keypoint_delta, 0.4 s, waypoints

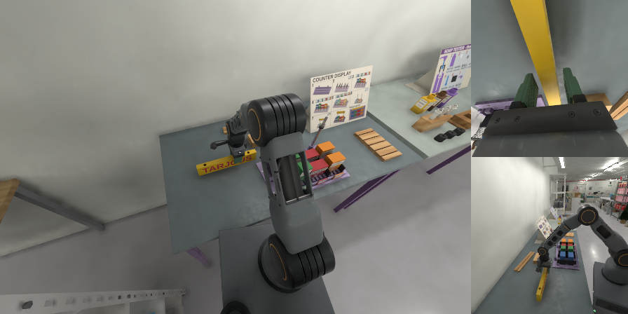R 2 652 506, -1 100 0, -33 0 94, 46. Base. Camera 709, 0 79 61, 100 0 0

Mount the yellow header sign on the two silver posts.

R501513500496500512503500489 B500500500
